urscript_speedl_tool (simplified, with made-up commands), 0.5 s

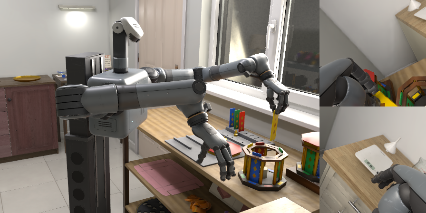R 175 439 909, 0 100 0, 66 0 -75, 96, tips 17 -13 122, 29 106 123, 6 107 125, -18 107 121. L 493 372 1311, 5 100 -8, -66 9 75, 0, tips 16 -40 123, 24 -54 125, 6 -54 124, -13 -42 57. Base. Camera 665, 1 27 96, 100 -2 0

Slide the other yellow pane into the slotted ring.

right: speedl(in_tool([0.000, 0.000, 0.000, 0.00, 0.00, 0.00]), a=5)
right: rq_move(0)
right: set_thumb([0.000, 0.000, 0.000])
right: set_index([0.000, 0.000, 0.000])
right: set_middle([0.000, 0.000, 0.000])
right: set_ring([0.000, 0.000, 0.000])
left: speedl(in_tool([0.123, -0.133, 0.031, -0.01, 0.00, -0.08]), a=5)
left: rq_move(254)
left: set_thumb([0.000, 0.000, 0.000])
left: set_index([0.000, 0.000, 0.000])
left: set_middle([0.000, 0.000, 0.000])
left: set_ring([0.000, 0.000, 0.000])
set_base([0.000, 0.000, 0.000])
